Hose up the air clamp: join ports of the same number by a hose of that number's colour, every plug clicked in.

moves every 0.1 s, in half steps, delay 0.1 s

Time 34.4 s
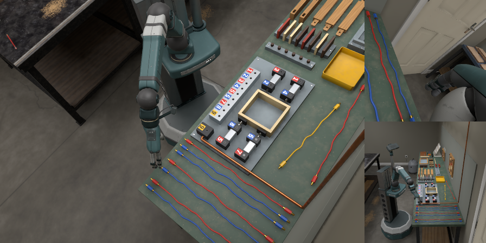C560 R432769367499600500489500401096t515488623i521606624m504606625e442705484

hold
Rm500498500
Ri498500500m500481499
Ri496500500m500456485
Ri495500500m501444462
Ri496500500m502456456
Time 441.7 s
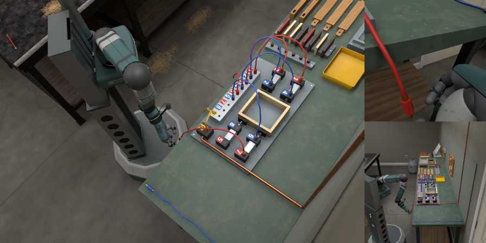C560 R436841415547587511496515401015t517526606i517568608m506543574e425709417

R529510499500492500500
R516506501500496500500
hold
hold
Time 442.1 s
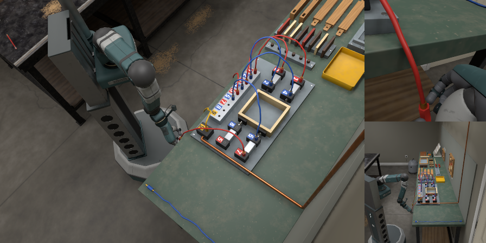C560 R441843415546588513500515401015t517526606i517568608m506543574e427709418

hold
Rt501504500i501495500
hold
Ri501495500
Rt500503500i500495500
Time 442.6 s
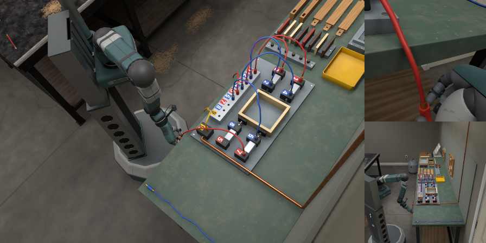C560 R441843415546588513500515401009t518529606i518563608m506543574e427709418

Ri500495500
Rt499498500i500495500
Rt500496500i501495500
Ri501495500
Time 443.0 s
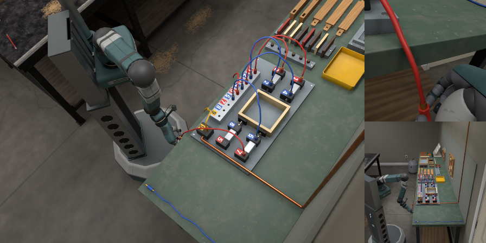C560 R441843415546588513500515401007t517529606i518558608m506543574e427709418

Ri501494499
Ri501494499
Rt500502500i500499499
Rt500505499i500498498m500500498
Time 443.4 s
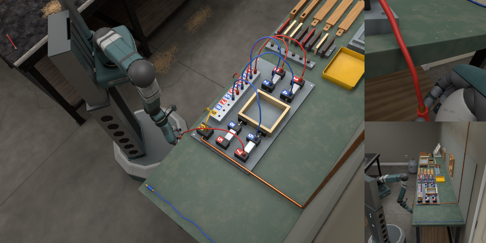C560 R441843415546588513500515401007t518527606i519553608m506543574e427709418

Rt500507498i500497497m500500497
hold
Rt500505498i501493497m500500497
Rm500500497
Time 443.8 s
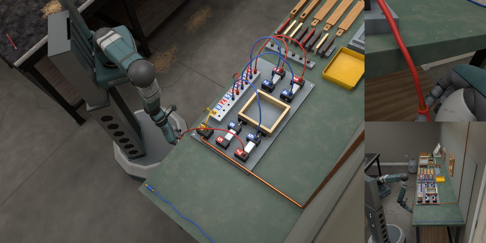C560 R441843415546588513500515401004t518532607i518556609m506544571e427709418

Rm500500497
hold
Ri502492495m500500497
Rt501508495i503486491m500500497
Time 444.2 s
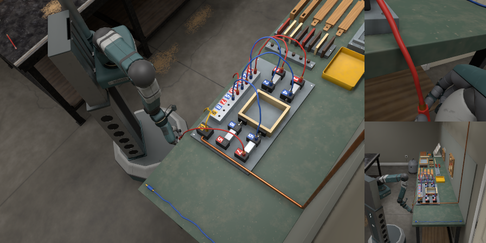C560 R441843415546588513500515401003t518532607i518556609m506544568e427709418

R502500500t502516490i505480485m500500497
R497488504502498502500t502519487i505477482m500501497
R490468508505496507500t502521487i506475481
R486448512512496514500i506475481m500501498
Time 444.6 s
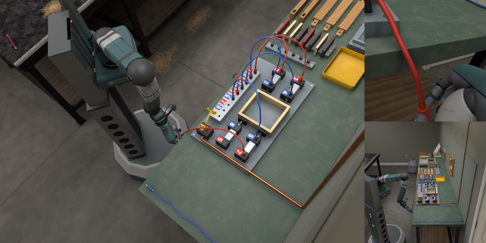C560 R440840416544589515501517401003t518532607i518556609m506544564e426705419

R483436513519494520500t502521486
R489424514522492522500
R498414514524492523500
R508404512523490520500
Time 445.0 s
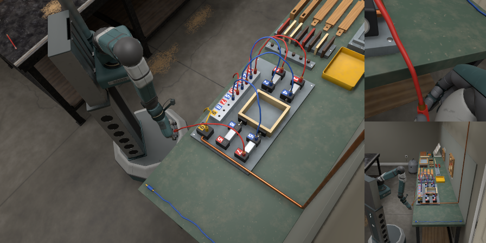C560 R437824419529591531502532405003t518532608i518556610m506545563e419680429

R517398509516490515500
R523396508511490508500
R525398508505492505500
R525398508502492502500
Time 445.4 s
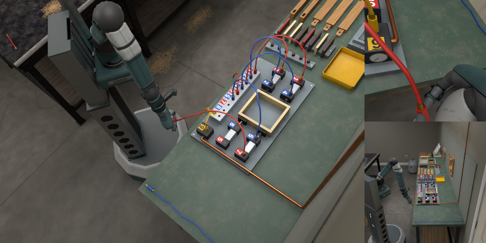C560 R440802421520590540506540408003t519532608i518556610m506545563e408660447

R527398509500492500500
R529398509496492497500
R530400511493490493500
R535404518490490490500
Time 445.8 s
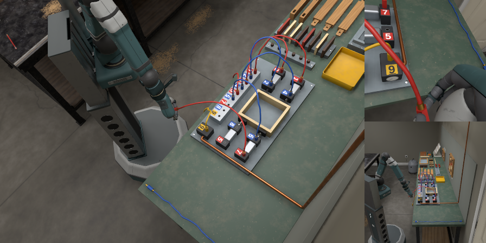C560 R446779423519590538513536408003t519532608i518556610m506545563e394649465

R546410524490486488500
R562426531488484486500
R576446540487480481500
R585470548486478477500
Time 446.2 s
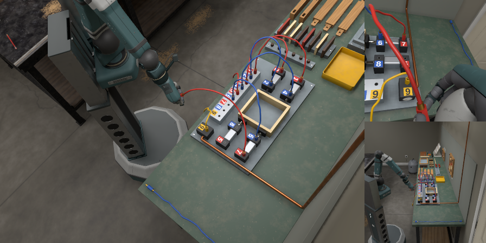C560 R458763429525591532528525407003t520532608i518556610m506545563e386646477

R589492550486480475500t500521485
R591512549490482476500
R592524545490484474500
R587534536491488472500
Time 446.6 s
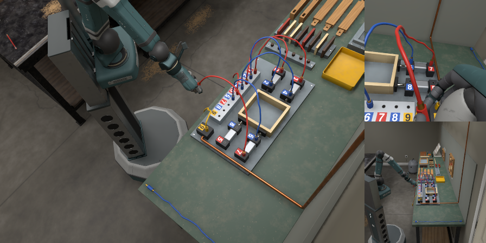C560 R475763437535589529543512410003t519532608i518556610m506545563e390646476

R579542524491492468500
R570550508490498464500
R560558496491502462500
R555566487494504466500
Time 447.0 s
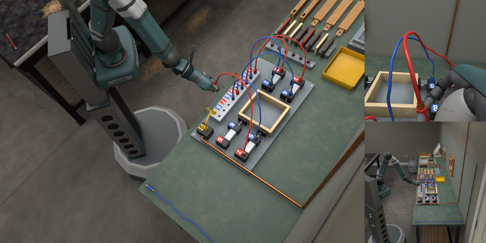C560 R494773440557579524547492412003t519532608i518556610m506545563e415656466

R552570483498506475500
R540568483503506482500
R525560486506508487500t499521485
R512552492510508492500
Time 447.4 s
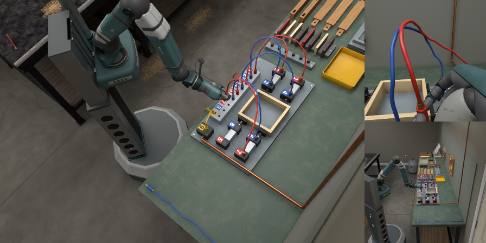C560 R503787437568569522542487410003t519532608i518556610m506545563e433671459

R503544494509506494500
R498536498509506494500
R498532498509506495500
R498522498507504497500
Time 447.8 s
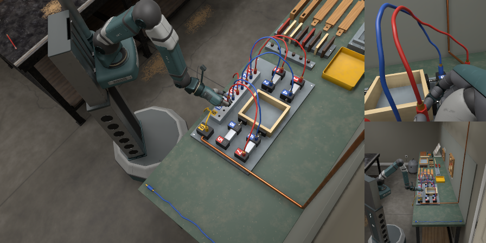C560 R504795436572565524537492408003t519532608i518556610m506545563e439679456

R498510500
hold
R500500500
hold
R500502498503502496500
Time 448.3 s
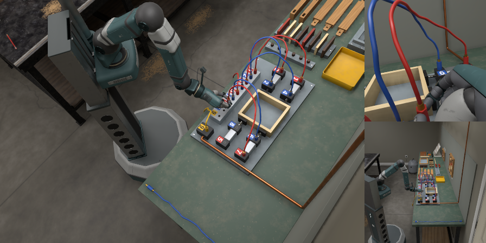C560 R504796436573564524537493407003t519532608i518556610m506545563e440680455

R498506498506506491500
R498508498504506489500
R498506500
R498506500500500498500
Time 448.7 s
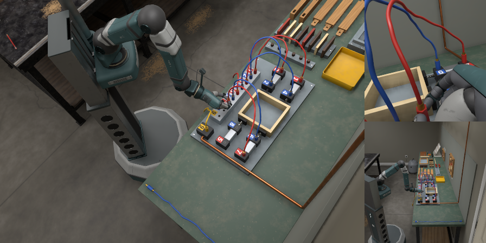C560 R504798436577559524534494406003t519532608i518556610m506545563e442684454

R500508500
R500512500
R500514500
R500514500
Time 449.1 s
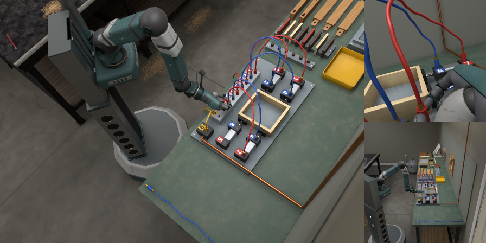C560 R504800436578559524533494406003t519532608i518556610m506545563e443686453

R500516502
R500514500t499521485
hold
hold
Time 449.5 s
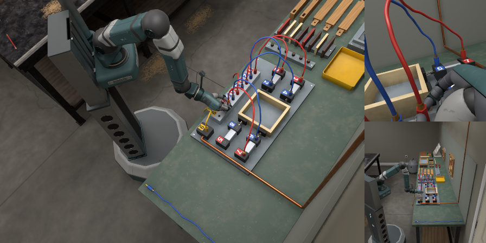C560 R504801436578558523533493406003t519532608i518556610m506545563e444687453

hold
hold
R502506500t498517489i504480485
R502500500500500500500t499506497i501492496
R502492500t500499500i500501500
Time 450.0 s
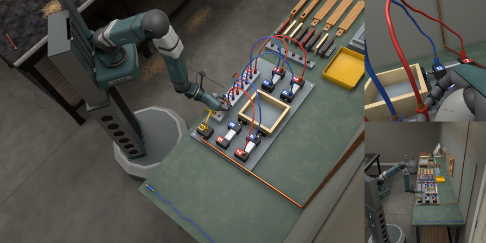C560 R504801436578559524533494406003t519532608i519556610m506545563e444687453

R502482502t500496500i499503500
R501478504t501495500i500505500
R501482504t500493499i499510498m500499505
R501492504500500500500t499498499i499507498m500498507
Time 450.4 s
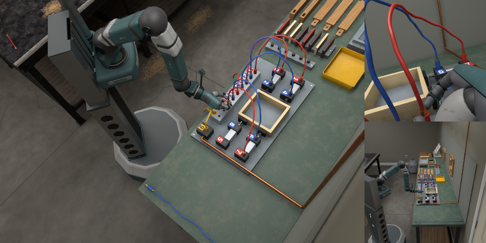C560 R504797436578558524534493406009t519528608i518560610m506545563e442684454

Rt499502499i500504498m500498508
Rt499504499i500500499m500500506
Ri500499499m500501504
Rt500506499i501495500m500501503
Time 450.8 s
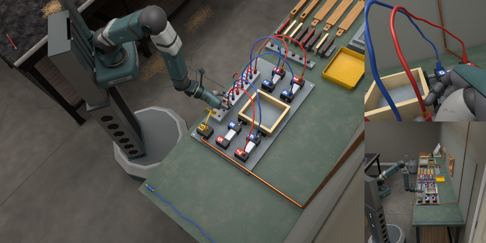C560 R504797437578558524534493406011t518529607i518565608m506543572e442683455

R500498500t500504500
Rt500503500i500495500
R500498500t500502500i500495500
Ri500495500
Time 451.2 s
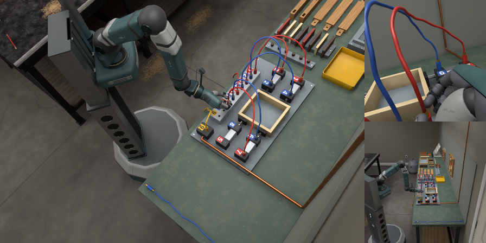C560 R504797437578558524534493406004t517533607i518560608m506544574e442683455

Rt500502500i501495500
Rt500503500i501495500
Rt500503500i500499500
Rt500501498i500497498
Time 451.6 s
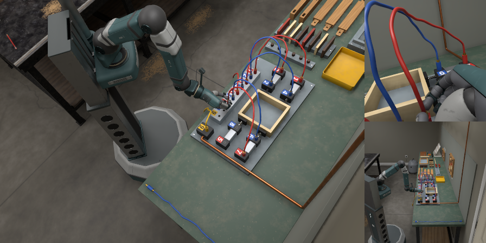C560 R504796436578558524534493406000t517535607i519555609m506544574e442683455

R502506502t501507496i501491495m500500498
R504512503500498500500t502513492i503486491m500500497
R502518502t502516491i504484490m500500497
R499526504i504484490m500500497
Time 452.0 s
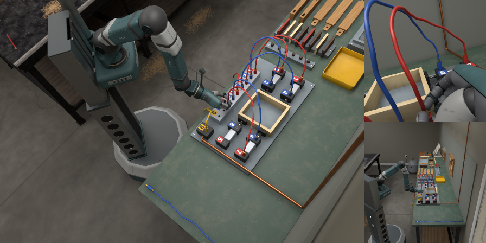C560 R505797437578558524534493406000t519536605i519554608m506544572e443684454

R499532504m500500497
R497536504m500500497
Rm500500497
R497530506
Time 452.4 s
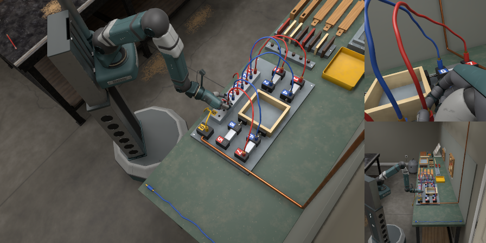C560 R505799437579557524534492406000t519537604i519554606m507544568e444687454

Rm500500497
hold
R497528506t500514494i503485492m500500498
R498516502502500502500t499506500i501494498m500500501
R498502498500500500500t496489508i498512506m500501504
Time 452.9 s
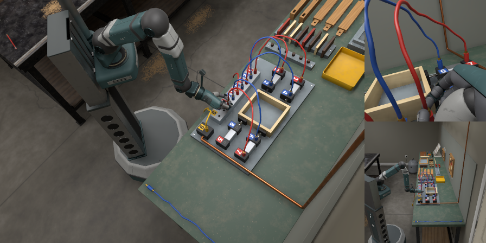C560 R505799437578558524534492406000t519537604i519554606m507544565e444686454

R485492493500504498500t497476509i496526507m500499508
R468484486500506500500t497476508i496529506m500498505
R454462484499506508500t497481502i498519502m500500505
R446442482499504518500t498492500i499507500
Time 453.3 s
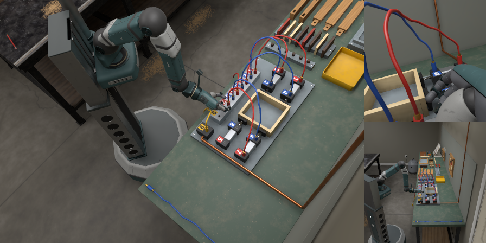C560 R500796434578558521532492406031t516516613i515580614m507543572e442684453

R445426480499502526500t499497500
R447418478499500530500
R444418474498500534500
R441426467498498536500
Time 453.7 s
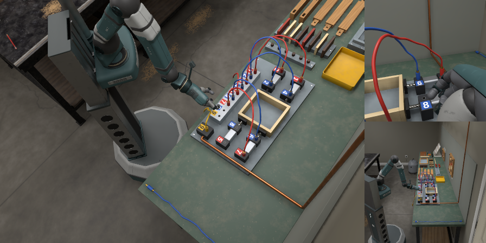C560 R488780430566573519531497405038t515511613i515583613m507544574e423663458

R441438457498498536500
R441452445496498536500
R439468430496496536500
R439482422496496536500
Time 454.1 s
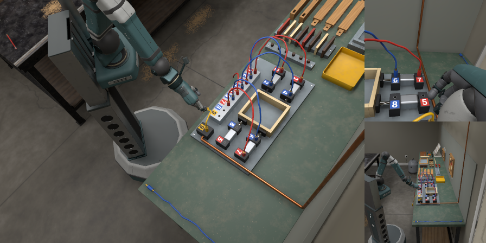C560 R474769420544588518533503406038t515511613i515583613m507544574e401650466

R440494416496494534500
R440502414496492532500
R440510414497492528500
R438514414499494526500
